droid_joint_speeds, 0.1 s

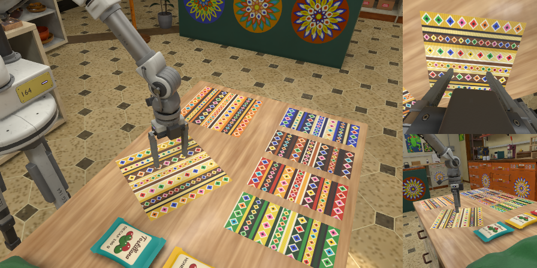R joints -17 55 -7 87 8 39 38, 559 119 774, 0 -1 -100, -51 -86 0, 80. Torso joints 267. Camera 915 -407 1368, -34 70 -63, 90 44 0

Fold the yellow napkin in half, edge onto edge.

[0.01, 0.21, 0.02, -0.09, 0.02, -0.13, 0.00, 0.00, 0.001]
